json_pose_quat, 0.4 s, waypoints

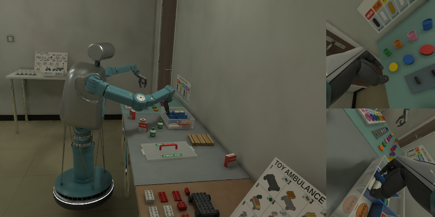R 641 -54 854, 21 0 -98, 1 100 0, 36, tips 15 12 124, 15 82 126, 6 43 74. L 544 656 892, 1 0 -100, -98 -21 0, 12, tips 15 -28 124, 15 -66 126, 6 -43 74. Base. Camera 162 -1910 1482, 22 93 -30, 98 -21 7
{"right": {"position": [0.641, -0.054, 0.854], "rotation": [0.104, 0.003, 0.995, 0.001], "gripper": 0.036, "thumb": [0.015, 0.012, 0.124], "index": [0.015, 0.082, 0.126], "middle": [0.006, 0.043, 0.074]}, "left": {"position": [0.544, 0.656, 0.892], "rotation": [0.001, -0.777, 0.630, -0.003], "gripper": 0.012, "thumb": [0.015, -0.028, 0.124], "index": [0.015, -0.066, 0.126], "middle": [0.006, -0.043, 0.074]}, "base": [0.000, 0.000, 0.000]}

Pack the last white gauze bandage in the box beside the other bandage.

{"right": {"position": [0.641, -0.054, 0.892], "gripper": 0.037}, "left": {"thumb": [0.015, -0.027, 0.124]}}
